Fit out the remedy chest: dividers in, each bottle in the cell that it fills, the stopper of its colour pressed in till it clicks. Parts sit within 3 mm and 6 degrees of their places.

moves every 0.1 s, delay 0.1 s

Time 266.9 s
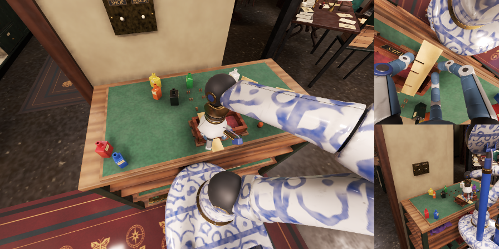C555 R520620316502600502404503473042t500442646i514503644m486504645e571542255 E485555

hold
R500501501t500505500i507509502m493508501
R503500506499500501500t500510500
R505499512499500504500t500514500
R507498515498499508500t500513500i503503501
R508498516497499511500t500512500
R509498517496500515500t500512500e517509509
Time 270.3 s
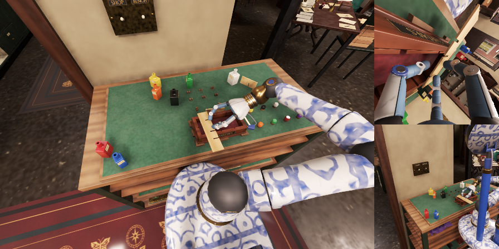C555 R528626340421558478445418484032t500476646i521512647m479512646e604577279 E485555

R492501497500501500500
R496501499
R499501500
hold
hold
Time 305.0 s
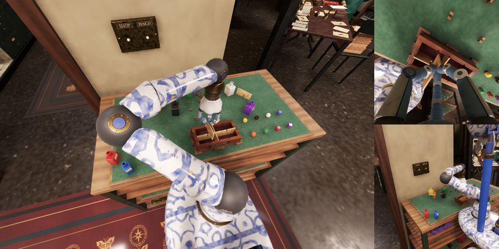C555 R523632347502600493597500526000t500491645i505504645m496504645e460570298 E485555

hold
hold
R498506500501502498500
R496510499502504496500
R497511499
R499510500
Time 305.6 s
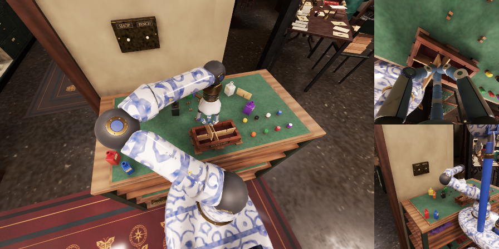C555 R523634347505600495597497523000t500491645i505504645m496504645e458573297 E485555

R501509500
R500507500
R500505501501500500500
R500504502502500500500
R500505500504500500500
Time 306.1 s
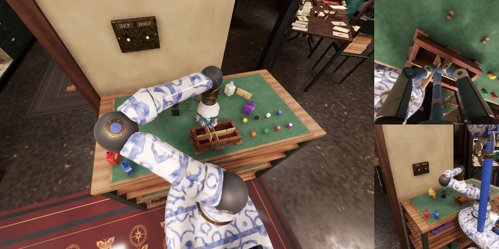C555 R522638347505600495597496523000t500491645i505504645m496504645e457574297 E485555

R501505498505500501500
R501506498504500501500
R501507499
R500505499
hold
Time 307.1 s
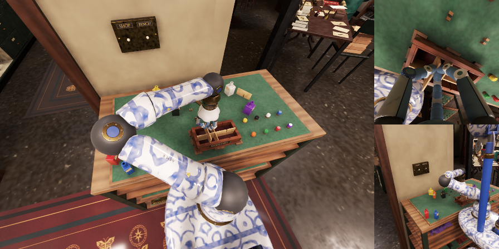C555 R522641347504600502597495522000t500491645i505504645m496504645e456574294 E485555

R500511500e499503502
R500510500e499502501
R500508499501500500500e500502500
R500506500
hold
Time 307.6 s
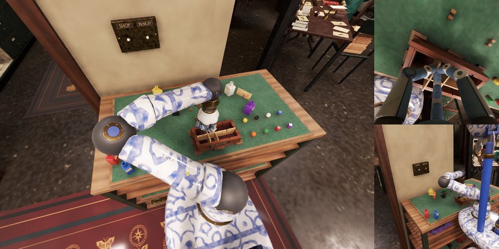C555 R522646347504600502597495522000t500491645i505504645m496504645e456577295 E485555

hold
hold
Rt500523485i472483475m528483475
Rt500501500i499500500m501500500
Rt500499500i501500500m499500500
Rt500499500i501500500m499500500
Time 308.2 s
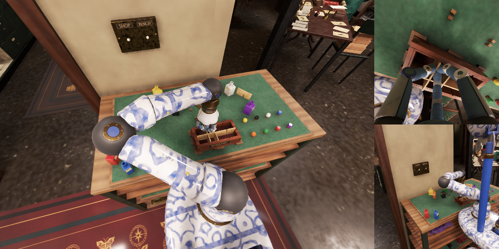C555 R522646347504600502597495522001t500490646i506505646m495505646e455577295 E485555

Rt500499499i501500499m499500499
Rt500498499i501500499m499500499
Rt500494500i506503500m494502500
Rt500493500m493502500
Rt500495501i506502501m493502501
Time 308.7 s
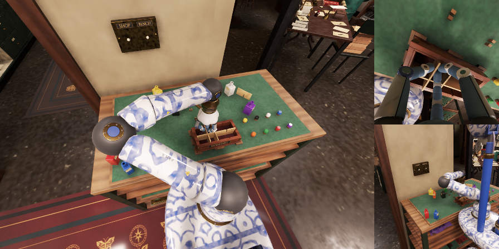C555 R522646347504600502597495522010t500485645i510507646m491507645e455577295 E485555

Rt500500501
R500495500
R500485500
R500473500
R501461500e506486494
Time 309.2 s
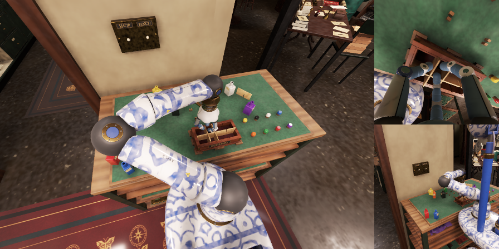C555 R522641347504600502597495522017t500483647i514508647m486509646e456576294 E485555

R501453500e507485495
R500452500e508484495
R500458500e509485497
R500469500e508489499
R500482500
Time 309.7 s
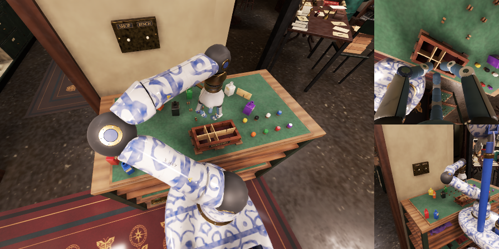C555 R522617347504600503597495522017t500483647i514508647m486509646e459568291 E485555

R500493500
hold
hold
hold
R501503499499500501500
R502506499497499503500
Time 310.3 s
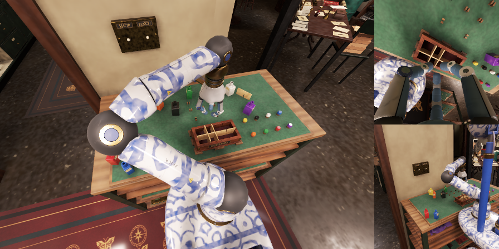C555 R522614347504600502597495522017t500483647i514508647m486509646e460566291 E485555

R503510498495499505500
R503514496493499508500e516484510
R502517494491498511500e523478512
R502518492489497514500e529475514
R499518490489496517500e535473515
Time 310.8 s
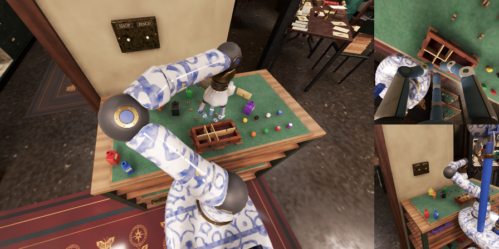C555 R523620344489599489596513524017t500483647i514508647m486509646e467560296 E485555

R495515489490494519500e541471512
R492511489491492521500e546470509
R492507492493489520500e550471506
R495503499498486517500e549475503
R498502508503483512500e545480500
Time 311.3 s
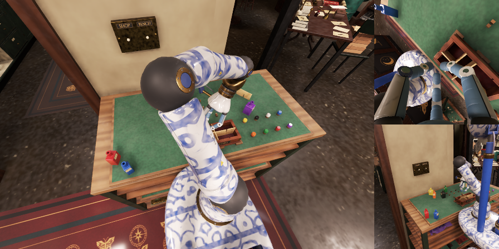C555 R519626338459585468579551534017t500483647i514508647m486509646e490544303 E485555

R500501517508482507500e541484497
R500497524512481505500e538486494
R505493530513482501500e534490496
R517493538512485495500e528496504
R530496545509490489500e522503515
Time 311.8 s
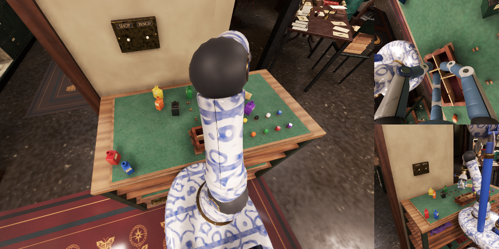C555 R521624351463587468557549566017t500483647i514508647m486509646e512537303 E485555

R538498547507494487500e520508522
R541499547507496487500e521509523
R542498545508497488500e524510521
R541496541508498490500e526510518
R541494537508500492500e527509514
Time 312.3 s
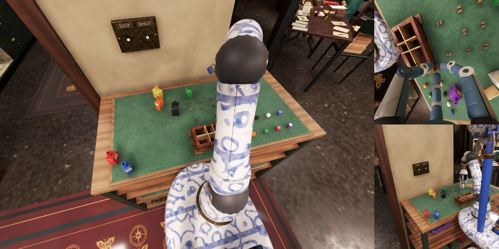C555 R543622376486597478557526578017t500483647i514508647m486509646e524541314 E485555

R540493534509501493500e527508511
R538493530509501494500e526508508
R534492525508502495500e524507506
R531492519507502496500e521506503
R526493515506502497500e517504501
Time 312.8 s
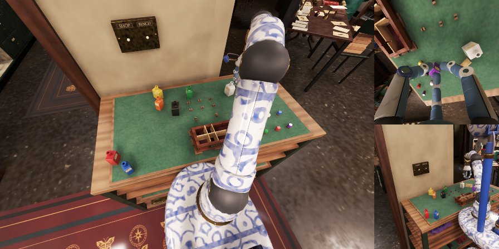C555 R564616393497600493561507579017t500483647i514508647m486509646e539546321 E485555

R520495511505502498500e513503500
R514497507504502499500e508502499
R507499503502501499500e504501499
R502500501
R500501500
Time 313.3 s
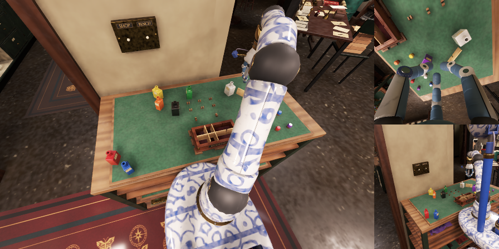C555 R573613398500600500563500578017t500483647i514508647m486509646e545548322 E485555

hold
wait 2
R502508507t500499500i501501500m499500500
R505516516t500495500i505503500m495502500
R509525526
R511532532
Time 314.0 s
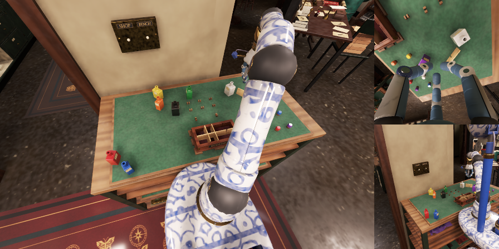C555 R574617401500600500563500578020t500482647i516509647m485509646e547551325 E485555

R512535533
R511534531
R509531525
R507528519
R504524512
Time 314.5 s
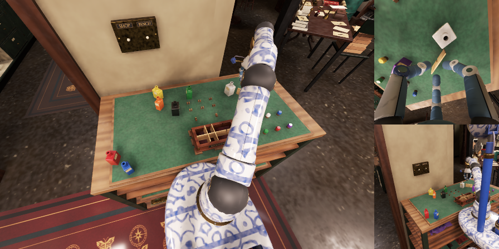C555 R580634417500600499563501578028t500478647i519511647m481511646e552574341 E485555

R502521506
R501513502
hold
R500501500
hold
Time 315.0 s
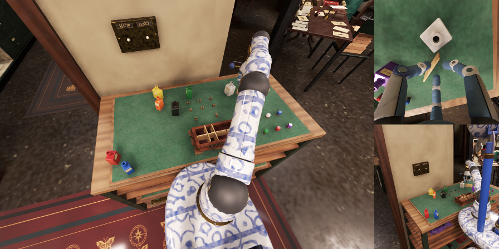C555 R581642421500600500563500578028t500478647i519511647m481511646e553582345 E485555

hold
R501508499
R501515499
R501517500
R500515500
R500509500
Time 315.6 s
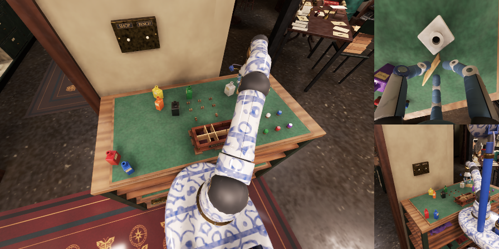C555 R581647421500600500563500578028t500478647i519511647m481511646e554582345 E485555

hold
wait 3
Rt500505500i495497500m504498500
hold
Rt500505500
Rt500505500i495497500m504498500
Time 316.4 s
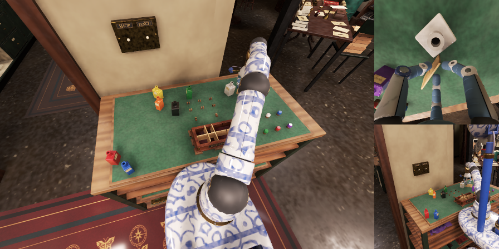C555 R581649421500600500563500578022t500482647i516510647m483509646e554582345 E485555

Rt500505500i495497500m504498500
Rt500505500i495497500m504498500
Rt500505500i495497499m504498500
Rt500505500i495497499m504498500
Rt500500499i499499500m504498500
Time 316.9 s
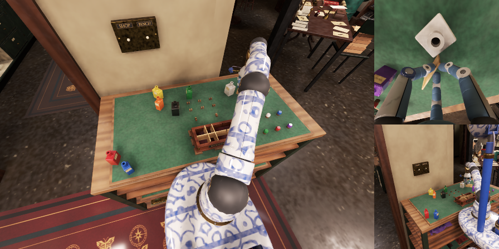C555 R581649421500600500563500578009t500488647i510506647m488507647e554582345 E485555

Rm504497500
Rt500499499m505496499
Rm505496500
Ri498498499m502498499
Rt500519489i477486483m521487483
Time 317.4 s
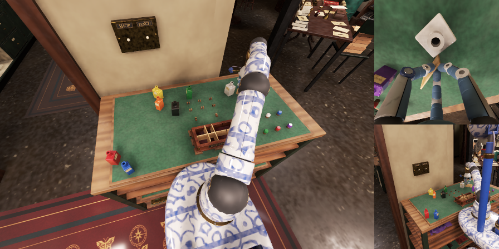C555 R581649421500600500563500578005t500487647i509506647m493505647e554582345 E485555

Rt500534475i461477459m536478459
Rt500542461i456475438m542475438
R500495499t500540463i458475440m541476440
R500485499t500539464i458475441
R500475499t500538465m541475441
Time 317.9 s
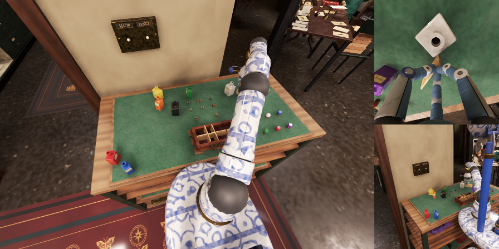C555 R581648421500600500563500578000t500491645i505504645m496503645e554582345 E485555

R499469498
R497467495500502500500
R495467491500503500500
R490471482499506500500
R484476469499510499500
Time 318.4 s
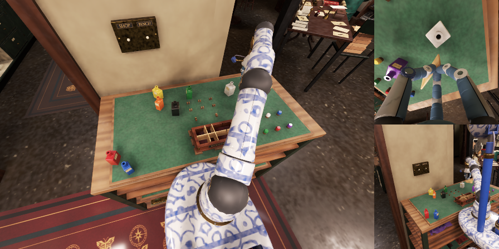C555 R580631419500600500565500576000t500491644i505504645m496504645e553576343 E485555

R478484457498513499500
R473493449498516499500
R471500446498517499500
R471501445497517499500
R471502445497517499500
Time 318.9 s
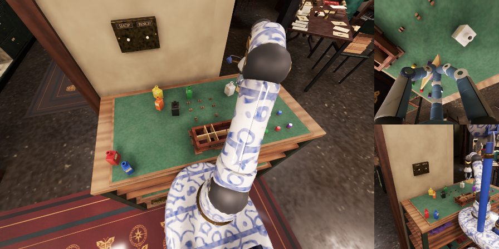C555 R568624396502600498582499557000t500491644i505504645m496504645e541547321 E485555

R471503446497517500500
R472503447497516500500
R474505451497513500500
R477508457497509500500
R481510465498505500500
